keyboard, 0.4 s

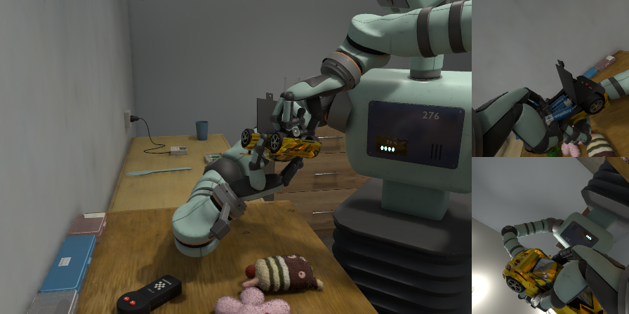R 75 159 635, 28 -95 -10, 89 22 40, 55, tips 11 4 104, 16 72 105, 2 72 105. L 88 153 637, -20 98 -7, 88 21 42, 4, tips 15 -26 90, 16 -48 92, 6 -38 53. Camera 397, 0 27 96, 100 0 0

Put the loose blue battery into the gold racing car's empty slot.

R> x15 L> z5 thumb 0 6 1 index 0 -6 0
